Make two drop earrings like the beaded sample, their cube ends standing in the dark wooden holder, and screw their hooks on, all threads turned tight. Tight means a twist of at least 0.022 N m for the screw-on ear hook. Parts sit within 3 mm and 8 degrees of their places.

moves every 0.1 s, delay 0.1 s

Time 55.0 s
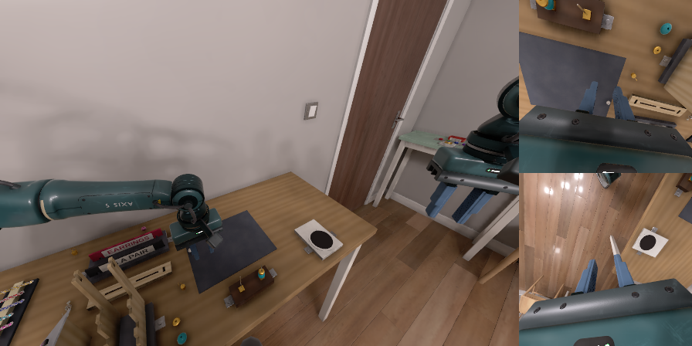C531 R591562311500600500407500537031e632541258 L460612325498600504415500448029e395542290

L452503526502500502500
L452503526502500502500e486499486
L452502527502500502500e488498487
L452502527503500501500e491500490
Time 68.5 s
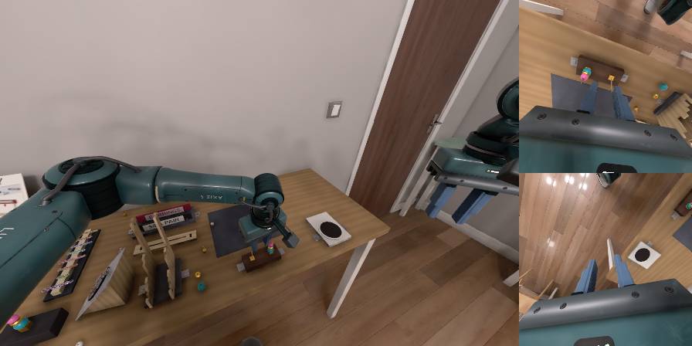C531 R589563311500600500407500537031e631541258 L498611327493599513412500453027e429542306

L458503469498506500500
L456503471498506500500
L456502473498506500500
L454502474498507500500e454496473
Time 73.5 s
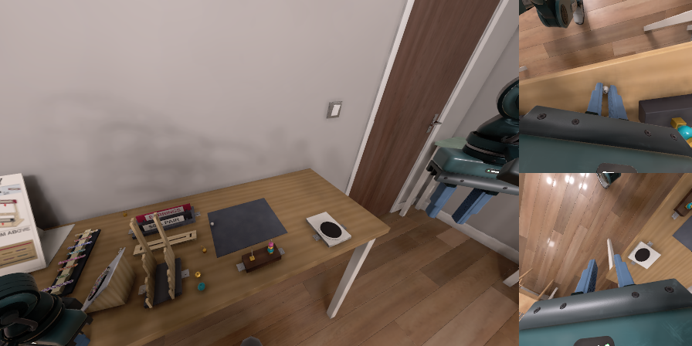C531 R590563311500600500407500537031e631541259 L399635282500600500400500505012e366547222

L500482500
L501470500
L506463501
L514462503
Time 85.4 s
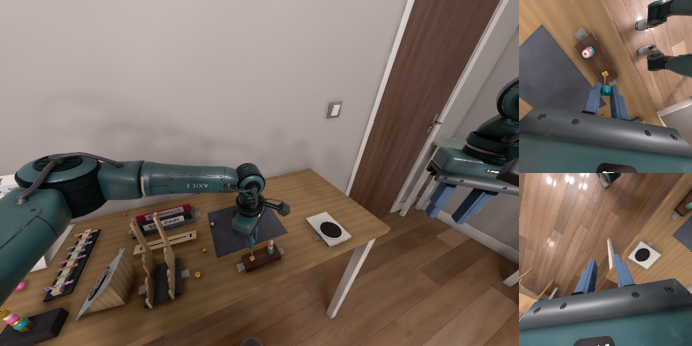C531 R589563311500600500407500537031e631541259 L494610331500600500461500408018e425540305

hold
L500501500
L501503500
L501505500
L500505500
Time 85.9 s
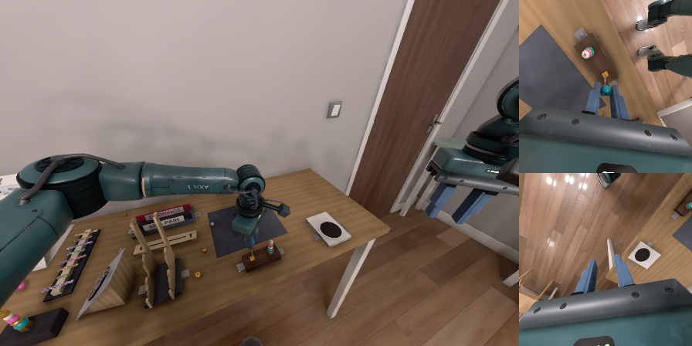C531 R590563311500600500407500537031e631541259 L494611331500600500461500408018e425541305

L500505501
L500505501
L500505500
L500505500
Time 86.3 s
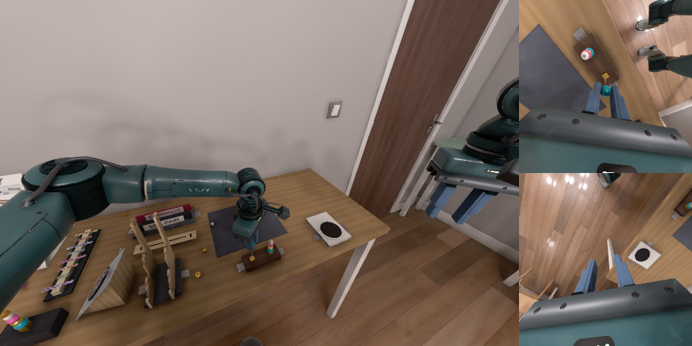C531 R590563311500600500407500537031e631541259 L494614331500600500461500408018e425542305

L500505500
L500505500
L500504500
hold
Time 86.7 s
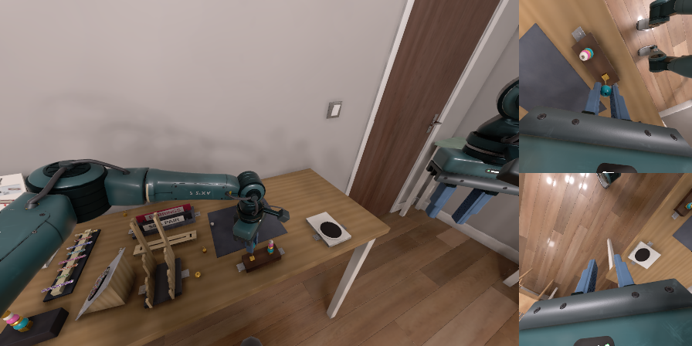C531 R590563311500600500407500537031e631541259 L494616331500600500461500408018e425543305

hold
hold
L500504500
L500510500
L500517500
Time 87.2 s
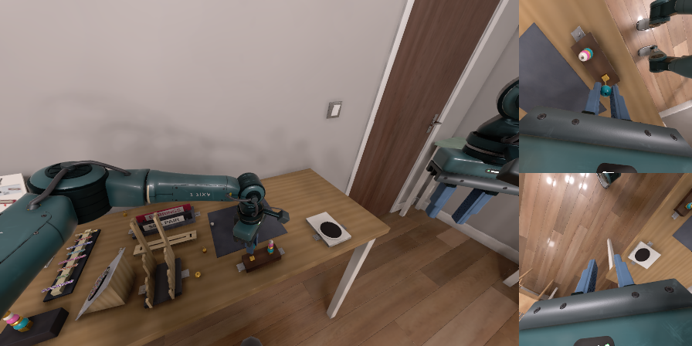C531 R590563311500600500407500537031e631541259 L494617331500600500461500408018e426544305

L500521500
L500521500
L500518500
L500513500
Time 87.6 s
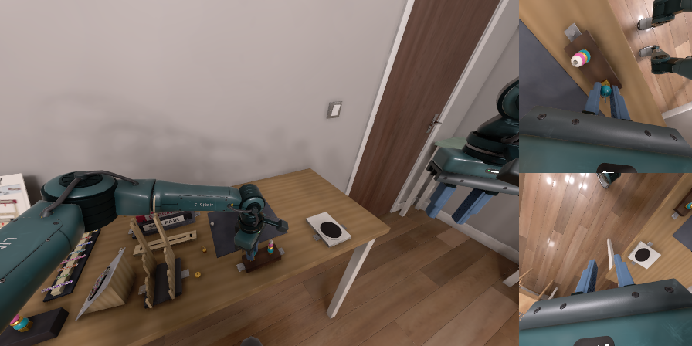C531 R590563311500600500407500537031e631541259 L494626331500600500461500408018e427548305

L500508500
hold
hold
hold
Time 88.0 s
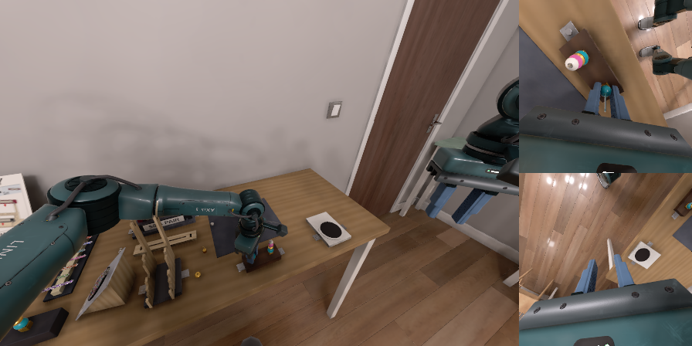C531 R590563311500600500407500537031e631541259 L494629331500600500461500408018e427550305

L500500500500500500513
hold
hold
hold
L500497500
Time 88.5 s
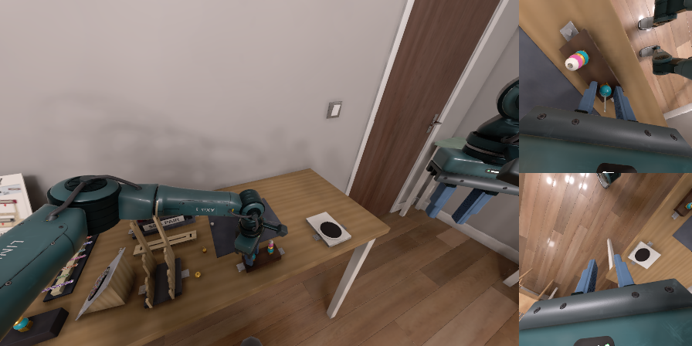C531 R590563311500600500407500537031e631541259 L494629331500600500461500408031e427550305

L500491500e501491501
L500482500
L500471500
L498466499
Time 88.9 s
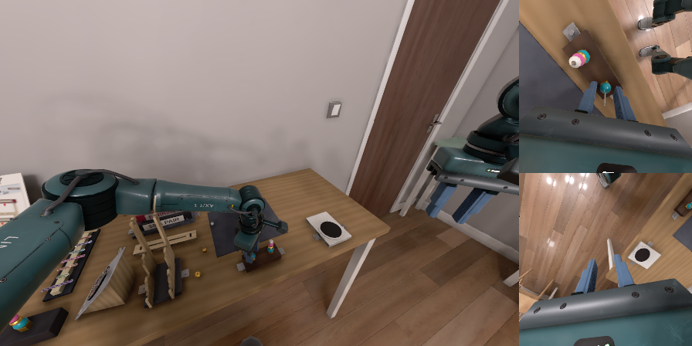C531 R590562311500600500407500537031e631541259 L494624331500600500461500408031e427547305

L494469498500499501500
L487478497500494500500
L477490495500488500500
L468499492500483500500
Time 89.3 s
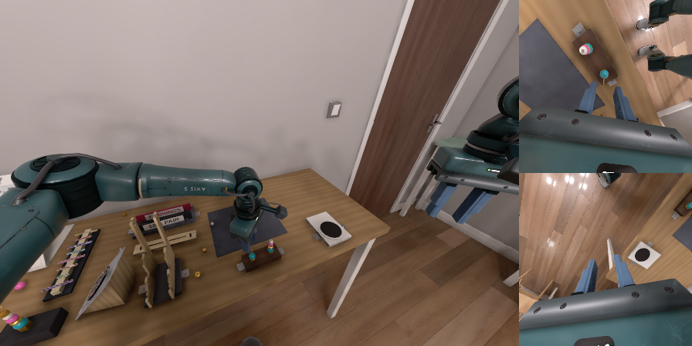C531 R590562311500600500407500537031e631541259 L491612331500600500464500407031e422540304

L464503491500481500500
L463504491500481500500
L464505491499482500500
L464506492499482500500
